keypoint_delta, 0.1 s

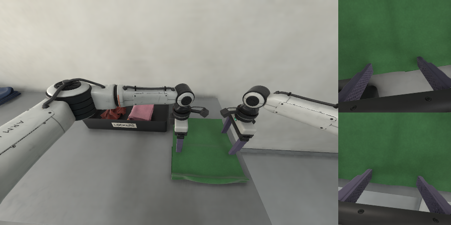R 284 473 305, 0 100 0, 5 0 100, 107. L 48 473 317, 0 100 0, -6 0 -100, 107. Base. Head 6 43. Camera 512, 0 68 73, 100 0 0

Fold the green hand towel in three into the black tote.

R500506501500497501500501491 L500506501500497502499502488 B500500500 E501500
